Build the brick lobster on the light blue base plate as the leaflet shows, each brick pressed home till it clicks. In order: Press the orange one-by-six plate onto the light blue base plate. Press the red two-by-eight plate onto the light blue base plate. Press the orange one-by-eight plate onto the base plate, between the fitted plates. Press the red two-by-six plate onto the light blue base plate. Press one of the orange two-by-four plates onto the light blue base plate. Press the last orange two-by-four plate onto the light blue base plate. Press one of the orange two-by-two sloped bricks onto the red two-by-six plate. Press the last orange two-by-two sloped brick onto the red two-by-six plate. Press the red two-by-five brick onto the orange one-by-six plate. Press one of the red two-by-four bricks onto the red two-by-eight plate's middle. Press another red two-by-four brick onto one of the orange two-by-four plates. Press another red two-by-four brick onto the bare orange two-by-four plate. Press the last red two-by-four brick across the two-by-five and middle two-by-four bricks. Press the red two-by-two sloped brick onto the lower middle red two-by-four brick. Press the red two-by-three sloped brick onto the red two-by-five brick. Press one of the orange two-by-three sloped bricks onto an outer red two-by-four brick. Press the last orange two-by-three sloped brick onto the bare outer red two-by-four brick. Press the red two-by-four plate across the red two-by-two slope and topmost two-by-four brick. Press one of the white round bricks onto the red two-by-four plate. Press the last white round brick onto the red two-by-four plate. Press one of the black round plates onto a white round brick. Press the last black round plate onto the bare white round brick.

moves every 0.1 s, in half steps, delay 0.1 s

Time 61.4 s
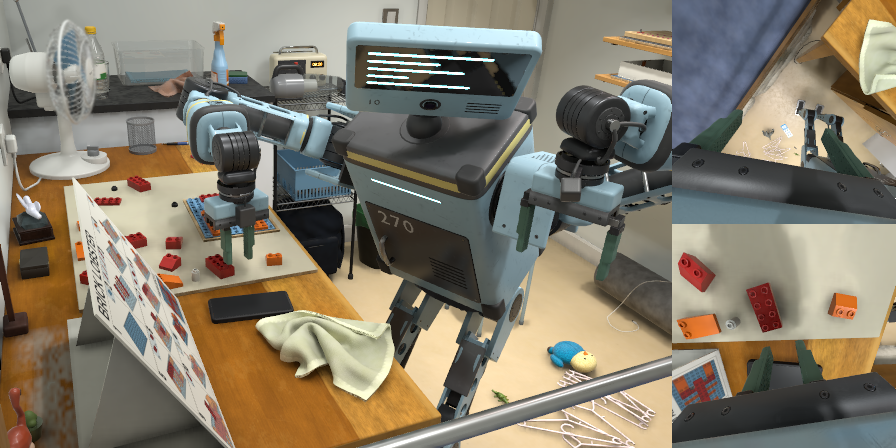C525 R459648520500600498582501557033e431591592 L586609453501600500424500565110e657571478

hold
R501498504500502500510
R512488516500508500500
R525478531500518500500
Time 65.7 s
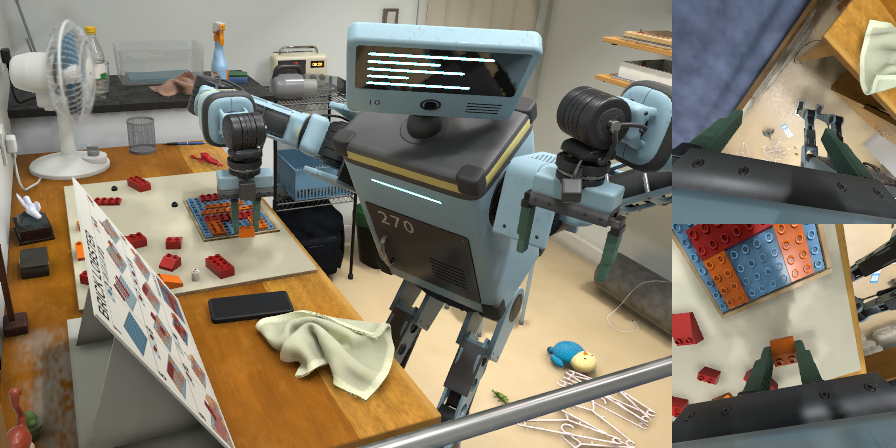C525 R457648554500600498597500525030e430597627 L586609452501600500424500565110e657571478

R439492581503494500500e524556588
R446494590502494499500
R459496596500492500500
R471498599501492502500
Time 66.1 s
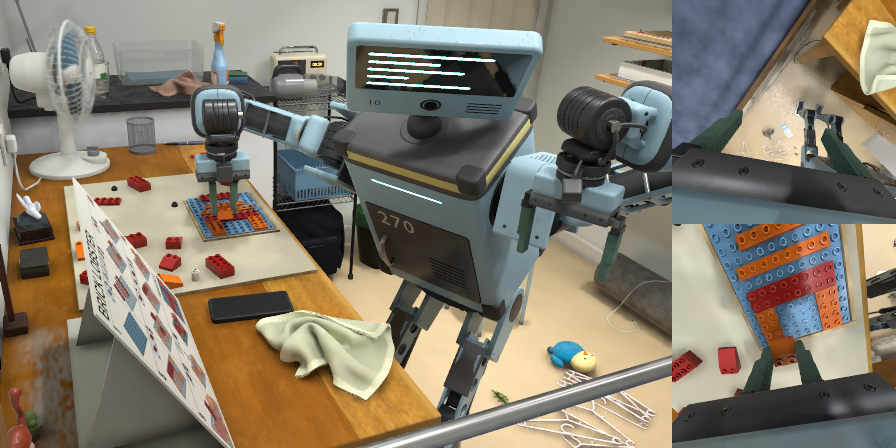C525 R443646571501600499596500529030e436609647 L586609452501600500424500565110e657571478

R482498600501494502500
R490500604500494500500e566544578
R499504605500494500500e580528579
R505504603503494500500e591514576 Le500500500
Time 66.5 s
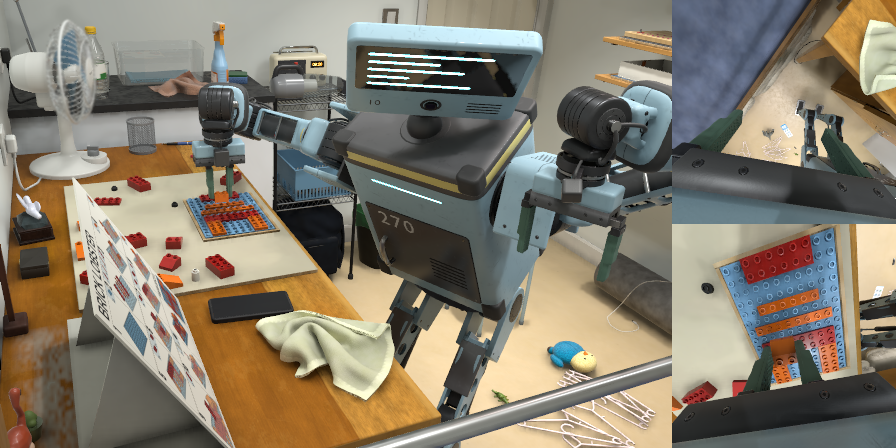C525 R439645593500600498594501534030e449620665 L586609452501600500424500565110e657571478

R508506598502494499500e593504570
R511508588500496500500e599490562 Le500500500
R509514567e585484547
R507518545501498502500e563480529
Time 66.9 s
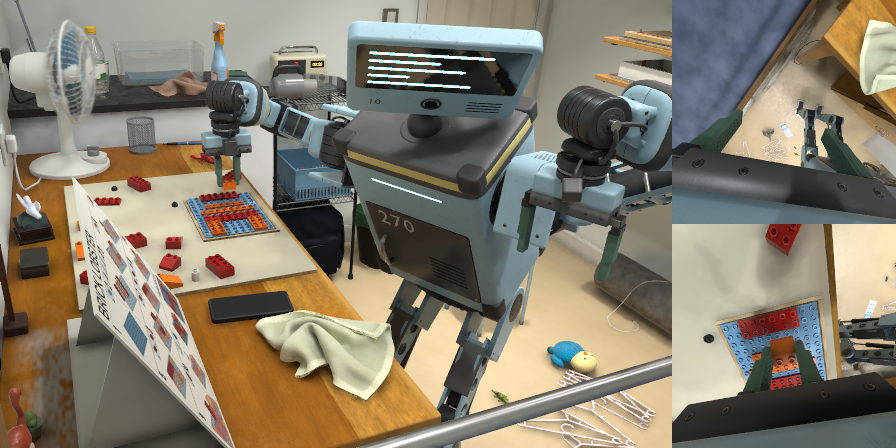C525 R440647615500600498593501538030e470621680 L586609453501600500424500565110e657571478

R502520522e539480518
R501520507e518490506
R500514500e507494502
hold
